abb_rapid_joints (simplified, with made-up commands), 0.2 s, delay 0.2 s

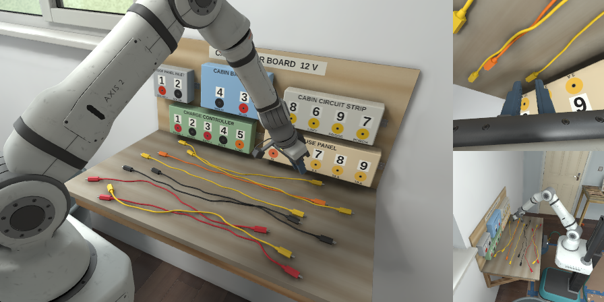R joints 16 41 99 -50 11 61, 698 -219 90, 47 -29 -84, 51 86 -1, 20. Torso joints 543. Camera -70 -435 547, 75 47 -48, 55 -83 6
MoveAbsJ [16.2,41.4,99.3,-49.8,10.9,61.3], v10, fine, tool0;
g_MoveTo 20.0;
Set_torso [543.1];

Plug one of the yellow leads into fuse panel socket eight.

MoveAbsJ [13.5,48.4,95.6,-98.0,12.4,113.1], v1000, fine, tool0;
